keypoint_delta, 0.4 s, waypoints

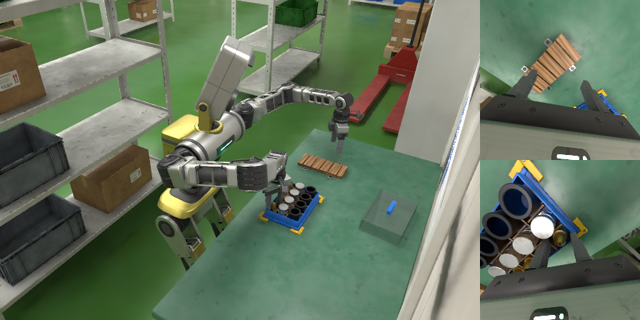R 140 1001 1157, 0 100 0, -87 0 -49, 40. L 425 917 1450, 0 100 0, 4 0 -100, 86. Base. Camera 1059, 1 57 82, 100 -1 0

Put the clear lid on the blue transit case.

R484435474501500500501500500 L521499463521501502461501491 B500500500
